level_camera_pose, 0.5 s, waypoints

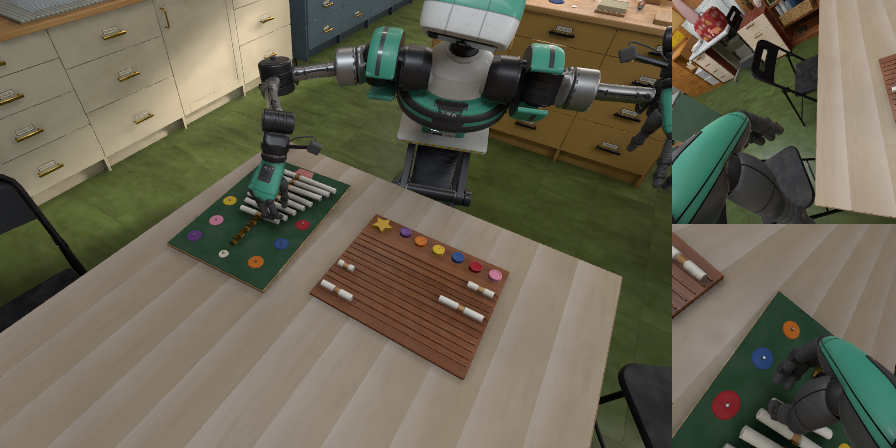R -127 675 736, 15 96 22, -46 26 -85, 18, tips 15 30 125, 24 63 126, 7 63 126, -10 41 65, -21 40 59. L 602 442 625, 0 100 0, 8 0 100, 96, tips 15 12 123, 21 -106 124, 4 -106 125, -13 -107 122, -28 -104 102. Base. Camera 760, 1 70 71, 100 -2 0
R468669434515596522454526415018t500500500i500500500m500500500r500500500l500500500 L651610406500600500508500600096t500500500i500500500m500500500r500500500l500500500 B500500500

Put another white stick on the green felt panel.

R511667410507599510450512414018r500499501l500499500
